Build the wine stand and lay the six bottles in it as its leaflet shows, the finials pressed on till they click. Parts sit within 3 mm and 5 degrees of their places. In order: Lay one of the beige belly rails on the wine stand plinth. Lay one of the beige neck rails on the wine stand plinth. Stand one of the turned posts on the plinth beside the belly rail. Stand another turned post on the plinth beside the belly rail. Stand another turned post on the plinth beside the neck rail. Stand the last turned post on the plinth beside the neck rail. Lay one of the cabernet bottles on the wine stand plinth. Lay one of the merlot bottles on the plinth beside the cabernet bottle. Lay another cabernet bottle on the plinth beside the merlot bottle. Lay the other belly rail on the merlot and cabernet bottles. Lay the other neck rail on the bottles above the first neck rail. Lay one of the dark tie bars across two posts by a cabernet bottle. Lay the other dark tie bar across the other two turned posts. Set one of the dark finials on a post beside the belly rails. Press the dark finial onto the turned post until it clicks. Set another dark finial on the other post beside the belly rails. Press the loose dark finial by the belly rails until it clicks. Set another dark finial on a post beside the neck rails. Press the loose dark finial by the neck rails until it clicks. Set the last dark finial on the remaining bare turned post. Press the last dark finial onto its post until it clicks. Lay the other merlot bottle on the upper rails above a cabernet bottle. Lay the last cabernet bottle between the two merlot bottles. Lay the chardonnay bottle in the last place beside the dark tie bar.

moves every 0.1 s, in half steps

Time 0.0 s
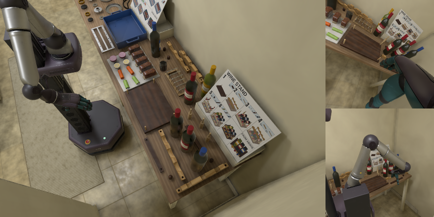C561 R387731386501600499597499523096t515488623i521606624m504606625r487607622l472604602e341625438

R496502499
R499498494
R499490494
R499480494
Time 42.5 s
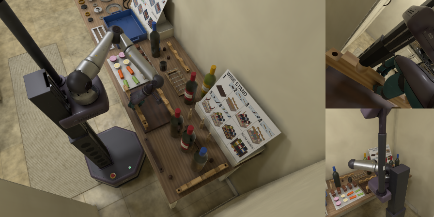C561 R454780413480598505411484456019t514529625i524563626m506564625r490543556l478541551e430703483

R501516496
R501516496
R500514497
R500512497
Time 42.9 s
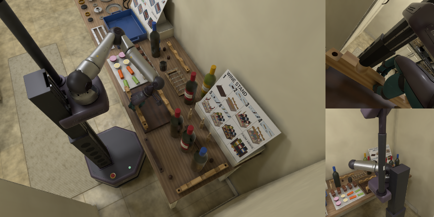C561 R454783412480598504410483459019t514529625i524563626m506564625r490543556l478541551e431705483

hold
hold
hold
hold
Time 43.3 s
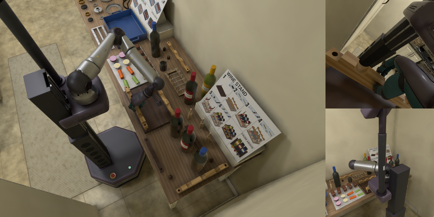C561 R454784412480598504410483459019t514529625i524563626m506564625r490543556l478541551e431705483

R500508497
R500520497
R498530499e505520496
R497534498e505522496
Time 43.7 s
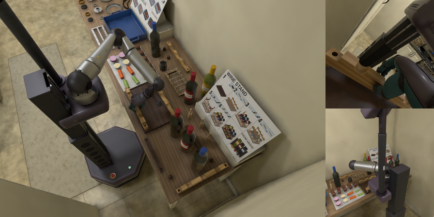C561 R454787412480598504410483459019t514529625i524563626m506564625r490543556l478541551e432707482

R498534499e506524495
R498532496503500500500e505522496
R500528497
R500520497
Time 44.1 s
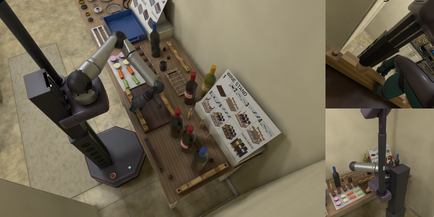C561 R454793412480598505410484459019t514529625i524563626m506564625r490543556l478541551e432711482

R500512497
hold
hold
hold
hold
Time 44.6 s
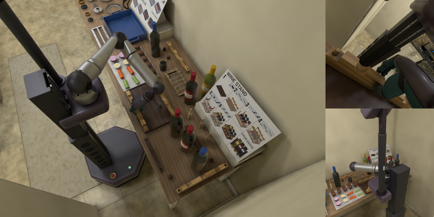C561 R454794412480598505410484459019t514529625i524563626m506564625r490543556l478541551e433712482

hold
hold
R498500499
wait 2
R500500497500500500500t501510497i499495498m500496498
Rt499500500i500499500m500499500
Rt500498500i500502500m500502500
Rt500496500i500504500m500504500
Rt501492500i500510500m500509500r500499502l500499502
Ri500508500m500507500r500496503l501497503
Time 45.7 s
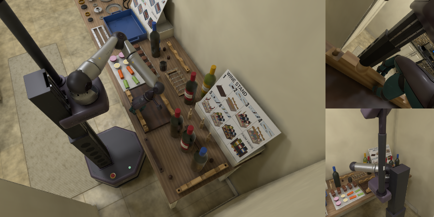C561 R454795412480598505410484459030t514524625i524568626m506569625r490543556l478541552e433712482

R498500499t501497500m500503500r500499505l500498505
Rr500499503
Ri500499500r500500502l501499503
Rr500501504l501500502
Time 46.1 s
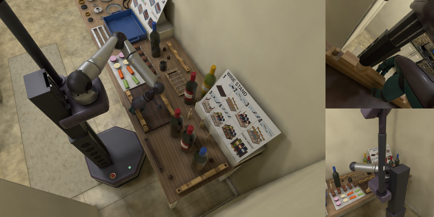C561 R454795412480598505410484459037t515521625i524573626m506573625r490541561l478539557e432712482

Rr500501504
Rr500500502l500500501
Rr500499501l500500501
Rr500499501l500500501
R500496497t500498500i500503500m500503500
R500480497r500500501
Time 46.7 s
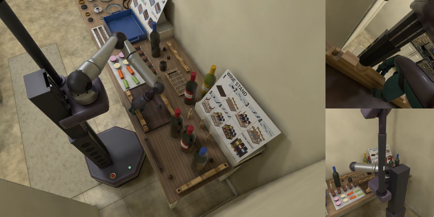C561 R454795412480598505410484459037t515520625i524573626m506573625r490540565l479539559e432712482

R500458497
R500432497
R505412496500498500500l500500501e489454509
R520394497500490500500
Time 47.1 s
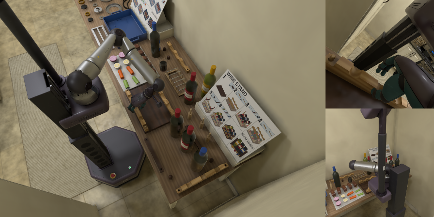C561 R454785412480598505410484458041t515519625i524575626m506575625r490541566l479539559e431706483

R538382498500480500500
R560382499498468499500e485446504
R577392499498458499500e485456504
R587410499498452499500
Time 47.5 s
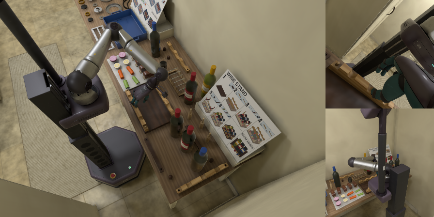C561 R462767412480598502418484446041t515519625i524575626m506575625r490541566l478539560e429697483

R593426498498450499500
R596438498498450499500
R597448496500450497500
R598452497500450497500e513488492
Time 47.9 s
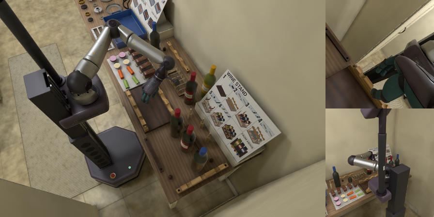C561 R478755412481598496436484425041t515519625i524575626m506575625r490541566l478539560e430692483

R601456494501448496500e513490492
R605458492501448496500
R610460488502450494500
R615464485505450494500
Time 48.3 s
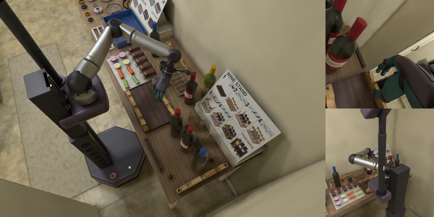C561 R495748412485598491460486409041t515519625i524575626m506575625r490541566l478539560e433690481

R621468480508450493500
R629474473509452491500
R634480466511454491500e563480454
R631490462513452492500e567486449
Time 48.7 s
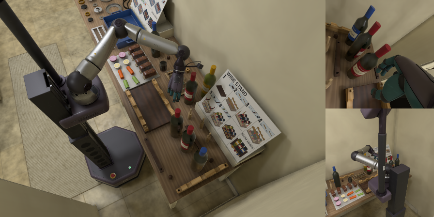C561 R517744408490599492486491401041t515519625i524575626m506575625r490541566l478539560e442686475

R623500461513452492500
R608512460510452493500
R595522461510452493500
R579532463508450493500
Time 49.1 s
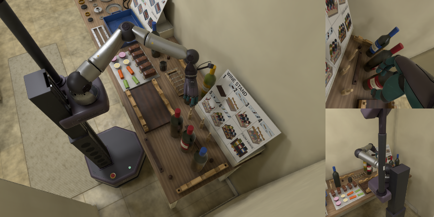C561 R536745402495600497513498401041t515519625i524575626m506575625r490541566l478539560e451683466

R568540465506450495500
R556546467505450494500
R549554467504450495500
R542566466504450495500
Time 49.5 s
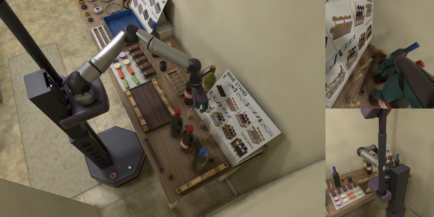C561 R547752397497600499541500409041t515519625i524575626m506575625r490541566l478539560e457681460

R539580467504450495500e535500459
R534600470502454497500
R529614474502460497500
R519608481502474497500
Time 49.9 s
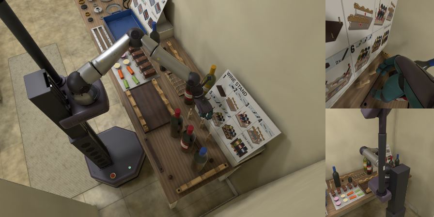C561 R554767392499600499564500423041t515519625i524575626m506575625r490541566l478539560e463682453

R508588489502486497500
R501556496501494498500
hold
hold
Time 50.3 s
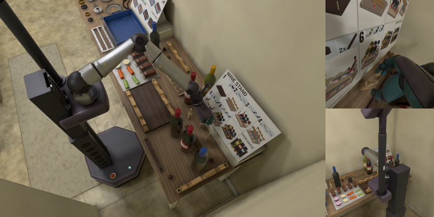C561 R555778391500600500569500428041t515519625i524575626m506575625r490541566l478539560e466686450

hold
hold
hold
R497520498
R497542498
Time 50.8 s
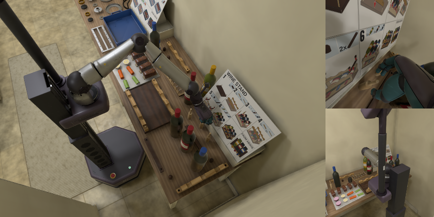C561 R555779391500600500569500428041t515519625i524575626m506575625r490541566l478539560e466687450

R497570498501498498500
R498582499
R497578500
R497558500
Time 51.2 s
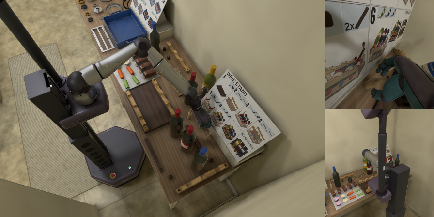C561 R555792391500600500570500428041t515519625i524575626m506575625r490541566l478539560e469694448

R498534499
hold
R498504499
hold
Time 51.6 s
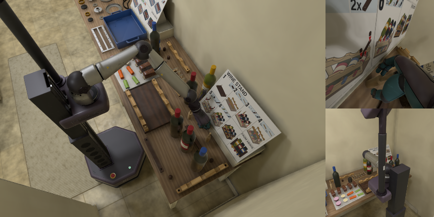C561 R555796391500600500570500428041t515519625i524575626m506575625r490541566l478539560e469697448

hold
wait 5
Rt500506500i500494500m500495500
hold
Rt500506500i500494500m500495500
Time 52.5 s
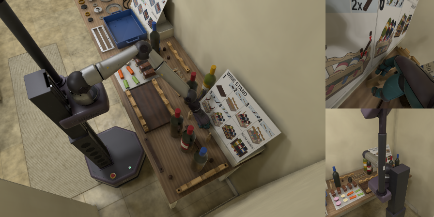C561 R555796391500600500570500428031t515524625i524570626m506571625r490541566l478539560e469697448

R497498500t500506500i500494500m500495500
Rt500505500i500494500m500495500
Rt500505500i500494500m500495500
R498498499t500505500i500494500m500495500
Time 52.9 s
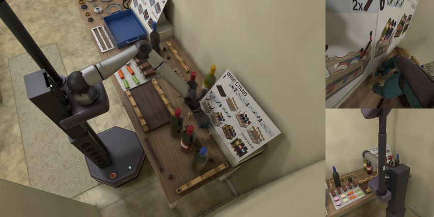C561 R555796391500600500570500428020t515529625i524563626m506565625r490541566l478539560e469697448

Rt500501499i500498499m500495500
Ri499499499m500495500
Rt501507498i499495499m500499499
Rt501514497i499493499m500498498r500500498l501501498
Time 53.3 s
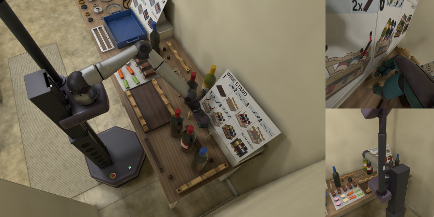C561 R555796391500600500570500428018t515529624i524562626m506563625r490541566l478539560e469697448

Rt501515497i499493498m500497498r500500497
Rt501513497i499492498l501500497
Rm500495498r500500497l501500497
Rr500500497
